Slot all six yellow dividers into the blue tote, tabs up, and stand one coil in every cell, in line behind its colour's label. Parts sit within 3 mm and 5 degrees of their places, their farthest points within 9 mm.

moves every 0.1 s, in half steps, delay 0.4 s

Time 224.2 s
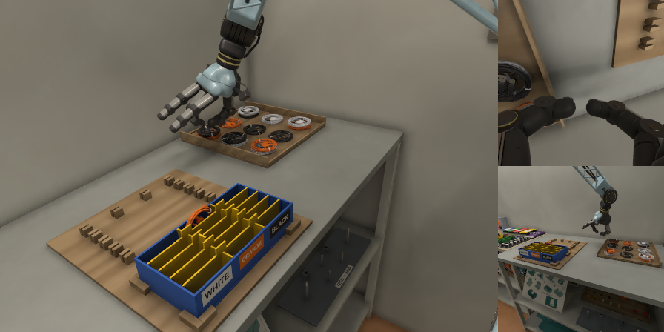C529 R459596481459591498437469428013t500481658i530624657m500517660r470624657e521476391

R494516569508468506500
R496516555507472507500
R494512544505478506500
R494510540505480506500
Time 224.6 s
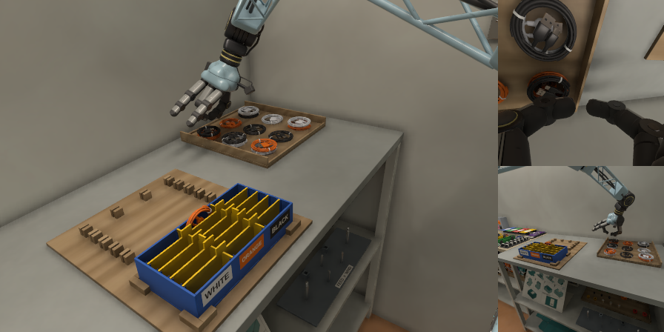C529 R458600501457590491460472413013t500481658i530624657m500517660r470624657e526497408

R495510535505482503500
R497510525503486502500
R499506512
R501500503501498503500
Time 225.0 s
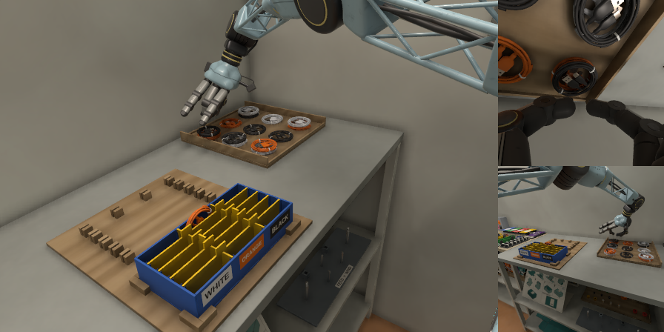C529 R457602512456589486479474406013t500481658i530624657m500517660r470624657e533518419

hold
hold
R497502501
hold
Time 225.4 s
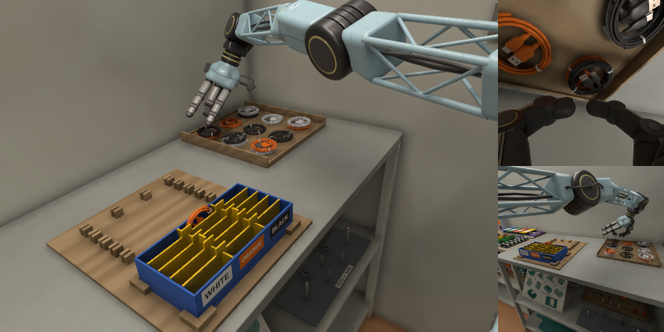C529 R457604516456588484487476404013t500481658i530624657m500517660r470624657e538534424

hold
hold
hold
R504500498 B502500500
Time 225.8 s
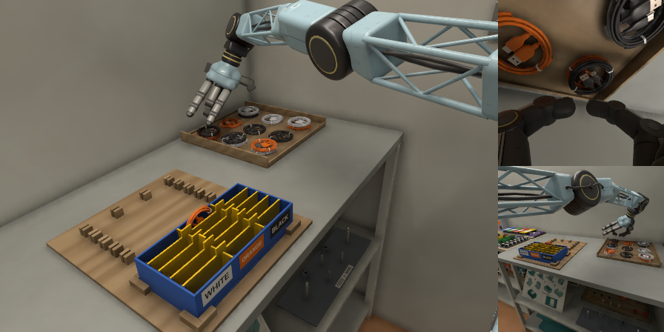C529 R456604516456588484487476404013t500481658i530624657m500517660r470624657e538534424

R507500493 B505500500
R510498490 B507500500
R512498486 B509500500
R516498487 B510500500
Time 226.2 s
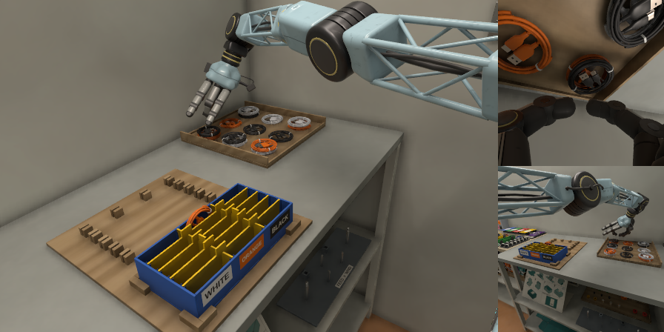C529 R456604516455588484487476404013t500481658i530624657m500517660r470624657e537533423

R517498485 B511500500
R517500483 B512500500
R517498483 B512500500
R516498484 B511500500
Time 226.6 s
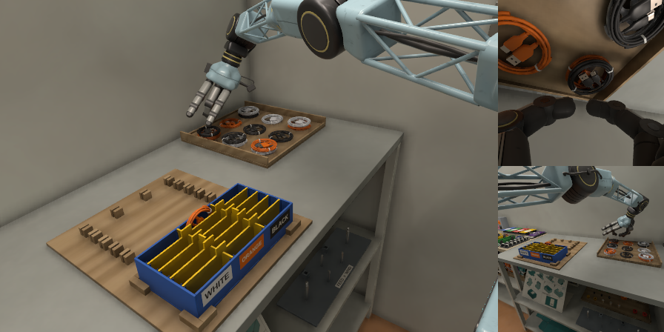C529 R456604516455588484487476404013t500481658i530624657m500517660r470624657e532520423

R516500487 B510500500
R515498489 B509500500
R510500492e492484490 B507500500
B504500500
